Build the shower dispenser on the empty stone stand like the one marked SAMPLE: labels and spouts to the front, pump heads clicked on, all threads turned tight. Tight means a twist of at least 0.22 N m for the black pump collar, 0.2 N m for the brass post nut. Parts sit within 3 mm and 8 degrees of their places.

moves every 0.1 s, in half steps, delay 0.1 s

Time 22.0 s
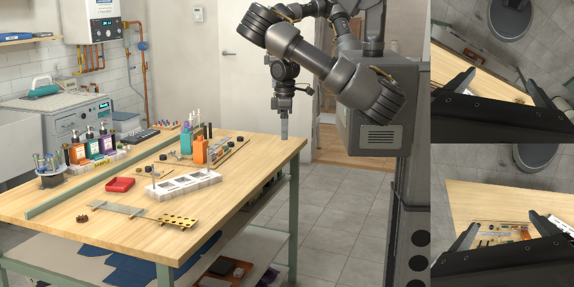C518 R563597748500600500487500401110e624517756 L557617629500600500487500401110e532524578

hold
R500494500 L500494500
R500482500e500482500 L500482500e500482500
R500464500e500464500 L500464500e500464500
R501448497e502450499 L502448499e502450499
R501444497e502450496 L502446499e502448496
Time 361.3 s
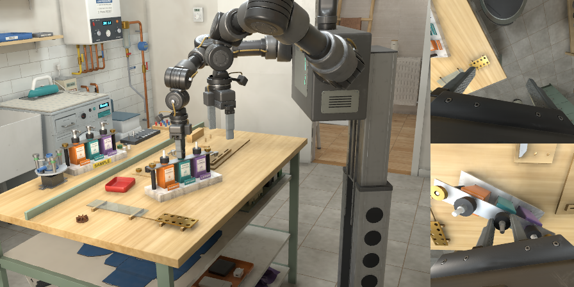C518 R465649672501600500530500595033e493555721 L503599576500600500541500409110e533511525

R499500503502552499500e499502496
R499500503502534499500
R501500502503530501500e499484492
R501500502502530499500
R499500503502530499500
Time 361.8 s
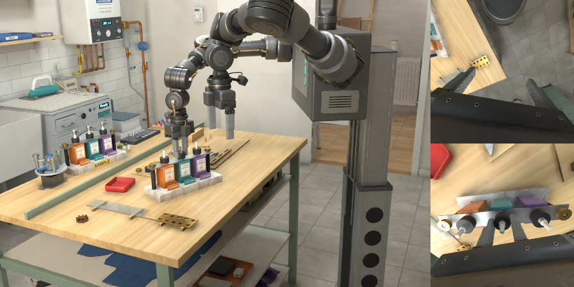C518 R465649672500600500571500571033e493555721 L504599576500600500541500409110e533511525

R499500503502530499500
R499500503502530499500
R501500502502530499500
R501500502502530499500e497496497
R501500502502530499500e497486493
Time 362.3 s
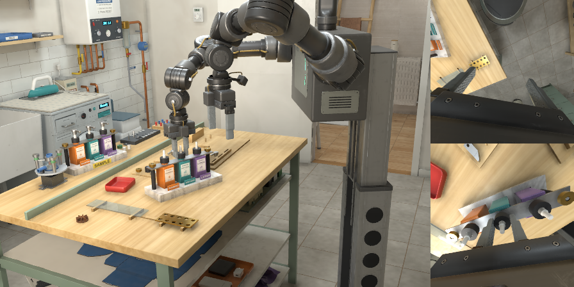C518 R465649672500600500585500552033e493556721 L503599576500600500541500409110e533511525

R501500502502530499500
R501500502502530499500
R501500502502530499500
R501500502500532500500
R501500502500530500500
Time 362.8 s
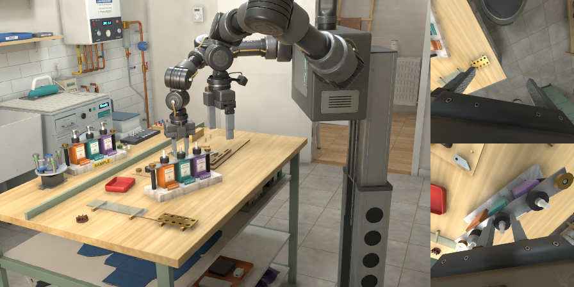C518 R465649672500600500596500526033e493555721 L503599576500600500541500409110e533511525

R501500502500524500500
R500500500500516500500e497494497
R500500500500514500500
R500500500500514500500
R500500500500498500500
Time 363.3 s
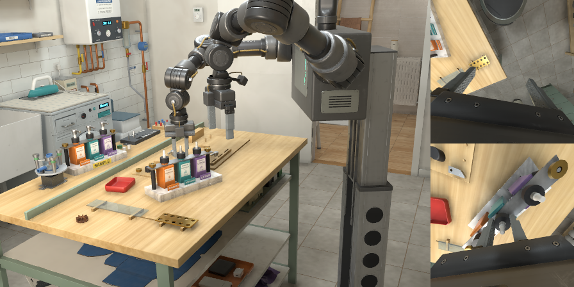C518 R465649672500600500599500510032e493555721 L503599576500600500541500409110e533511525

hold
hold
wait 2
R500500500500500500510
hold
hold
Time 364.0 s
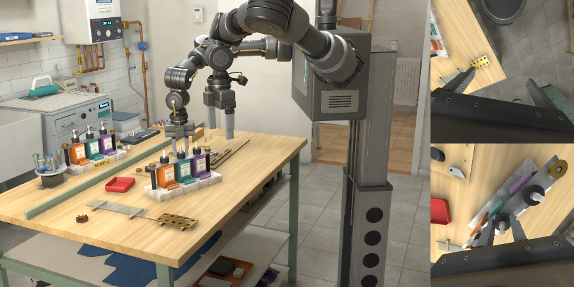C518 R465649672500600500599500511032e493555721 L503599576500600500541500409110e533511525

hold
R500498500
R500490500
R500480500
R500464506500498500500e501468508
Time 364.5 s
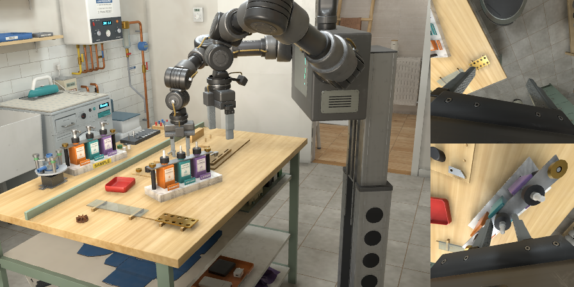C518 R465648672500600500599500511042e493555721 L503599576500600500541500409110e533511525

R499452513500496500497e503450512
R496456534500490500500e505446530
R495470558500482500500
R492498589500474500500
R487518608500466500500
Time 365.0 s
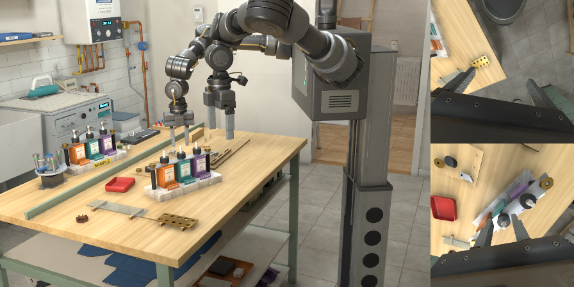C518 R465639678500600500598500518039e494545726 L504599576500600500541500409110e532511525

R486534622500462500500
R484540622500462500500
R486542622500462500500
R486542622500462500500e522512567
R488548621500462500500
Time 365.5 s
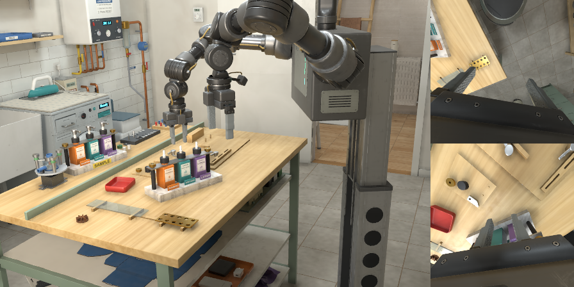C518 R461647707500600500588500547039e498548746 L503599576500600500541500409110e533511525

R486554622500462500500e523534558
R488560612500464500500e520544550
R487558598500468500500e517548536
R491546570501476502500e515540526
R496530545501486502500e507532519
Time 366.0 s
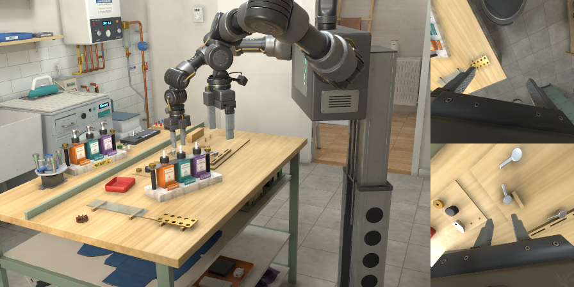C518 R458660735501600500570500572039e503556759 L503599576500600500541500409110e533511525

R499512520
R500504504500498500500
hold
hold
hold
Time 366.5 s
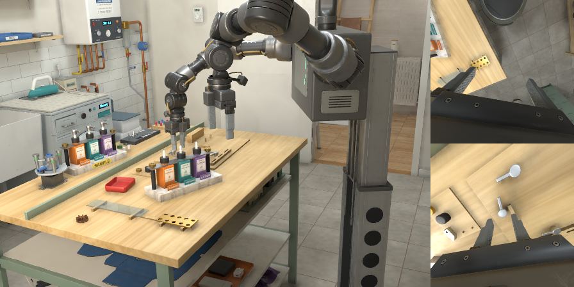C518 R457664741500600500565500576039e504560761 L503599576500600500541500409110e533511525

R501506502
R501514502
R501528502
R500536500
R500540500
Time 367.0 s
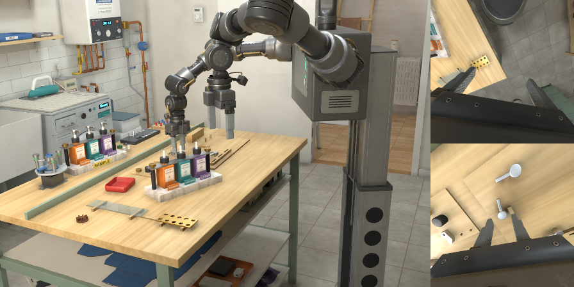C518 R457668742500600500565500576039e504562761 L503599576500600500541500409110e533511525

R500536500
R500524500
R500512500500498500461
R500504500
hold
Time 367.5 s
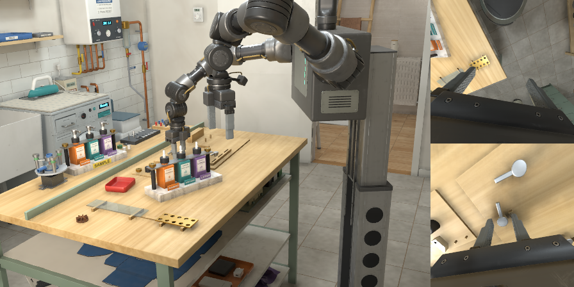C518 R457674742500600500565500576039e504567759 L503599576500600500541500409110e533511525

hold
hold
hold
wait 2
R500490500
R500476500
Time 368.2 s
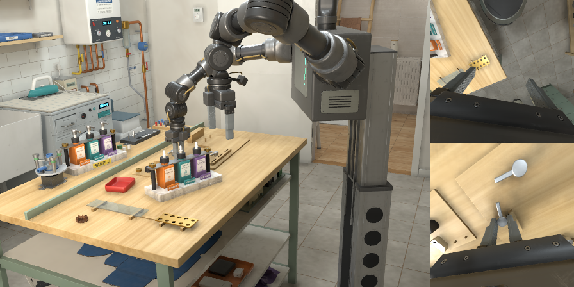C518 R457674742500600500564500577022e503567758 L503599576500600500541500409110e533511525

R501454497501498502500
R503440492500492500500
R508432482500472500500
R515432466500450500500
R522438446500422500500
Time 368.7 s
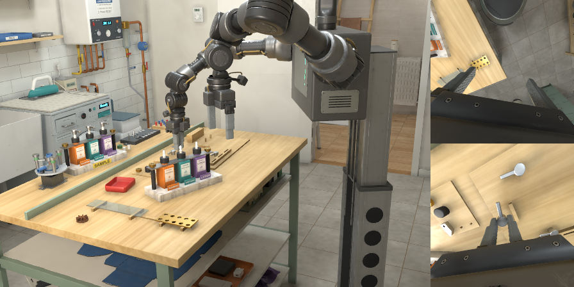C518 R458662739500600500555500584022e504559762 L503599576500600500541500409110e533511525

R527442431500402500500e495452487
R530448424499390498500
R531448421499386498500
R531448421500384500500
R532448423500384500500e489462468
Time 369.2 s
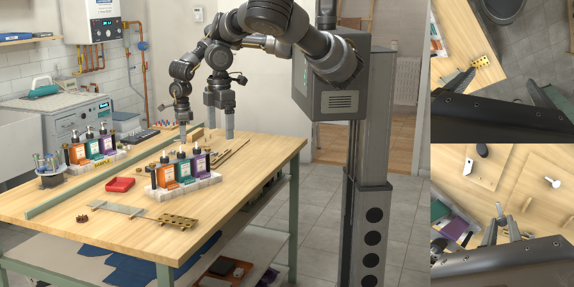C518 R465648722500600500471500596022e503546758 L503599576500600500541500409110e533511525

R532448423500384500500e491462465
R530450424500386500500e490456459
R532450423500386500500e491448450
R531450421499386498500e493446445
R531456421499384498500
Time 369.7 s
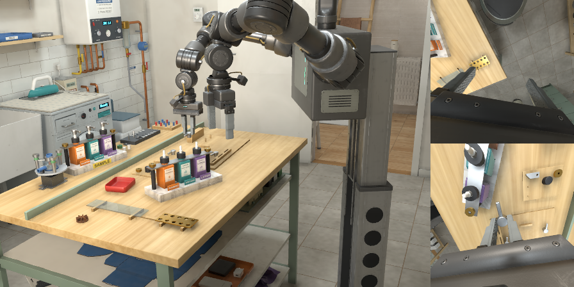C518 R473635703499600500404499527022e501535749 L503599576500600500541500409110e532511525

R530468424500388500500
R527488431500398500500
R523506444500416500500
R515518462500442500500
R509518479500466500500
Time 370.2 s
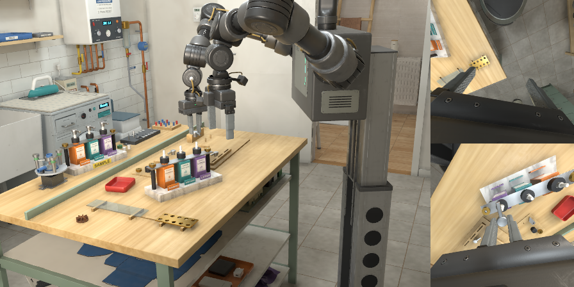C518 R479630687500600500414500449022e499527734 L503599576500600500541500409110e533511525

R503512492
R501504497500496500500
hold
hold
hold
R500502500500498500500
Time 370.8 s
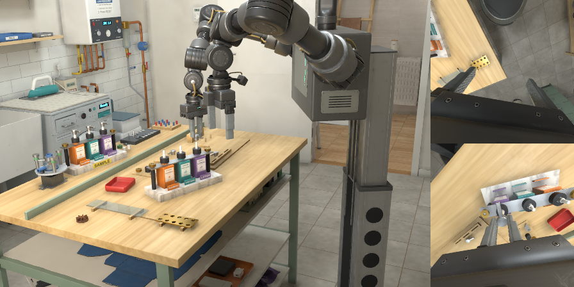C518 R480633684500600500423500436022e498528731 L503599576500600500541500409110e533511525

R503506501
R503508501500498500500
R503508501
R500508500
R500510500
